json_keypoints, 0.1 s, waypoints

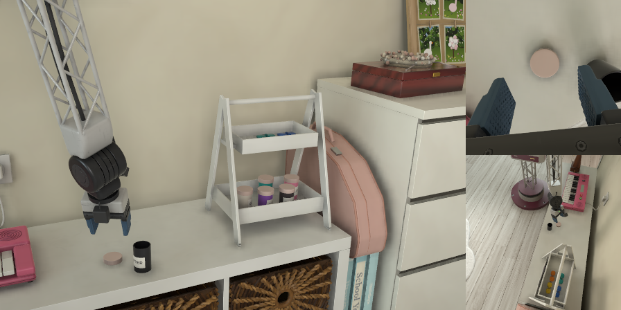R 637 461 100, 16 29 -94, 88 -48 0, 68. Camera 416 -648 656, 42 85 -32, 90 -43 3
{"arm": {"points": [617.8, 426.0, 213.3, 598.3, 481.6, 99.9, 675.5, 439.5, 100.0]}}

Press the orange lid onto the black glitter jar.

{"arm": {"points": [618.2, 425.3, 214.2, 598.5, 481.8, 101.0, 676.5, 438.9, 101.1]}}
